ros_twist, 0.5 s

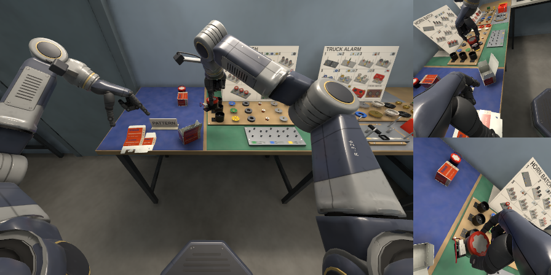R 631 -21 163, -10 -7 -99, 99 -11 -9, 29, tips 15 16 124, 15 75 125, 6 45 63, -10 43 56, -22 41 51. L 502 268 163, -32 -20 -93, -53 85 0, 71, tips 15 12 123, 15 -105 124, 6 -43 75, -10 -40 66, -21 -39 60. Base. Head 0 46. Camera 115 1 463, 70 0 -72, 0 -100 0

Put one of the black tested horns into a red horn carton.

right_twist: {linear: {x: -0.085, y: 0.171, z: -0.021}, angular: {x: 0.02, y: 0.00, z: -0.03}}
right_gripper: {position: 0.014}
right_thumb: {thumb_x: 0.000, thumb_y: 0.000, thumb_z: 0.000}
right_index: {index_x: 0.000, index_y: 0.000, index_z: 0.000}
right_middle: {middle_x: 0.000, middle_y: 0.000, middle_z: 0.000}
right_ring: {ring_x: 0.000, ring_y: 0.000, ring_z: 0.000}
right_little: {little_x: 0.000, little_y: 0.000, little_z: 0.000}
left_twist: {linear: {x: 0.000, y: 0.001, z: 0.000}, angular: {x: 0.00, y: 0.00, z: 0.00}}
left_gripper: {position: 0.072}
left_thumb: {thumb_x: 0.000, thumb_y: 0.000, thumb_z: 0.000}
left_index: {index_x: 0.000, index_y: 0.000, index_z: 0.000}
left_middle: {middle_x: 0.000, middle_y: 0.000, middle_z: 0.000}
left_ring: {ring_x: 0.000, ring_y: 0.000, ring_z: 0.000}
left_little: {little_x: 0.000, little_y: 0.000, little_z: 0.000}
cmd_vel: {linear: {x: 0.000, y: 0.000}, angular: {z: 0.000}}
head: {pan: 0.00, tilt: 0.00}
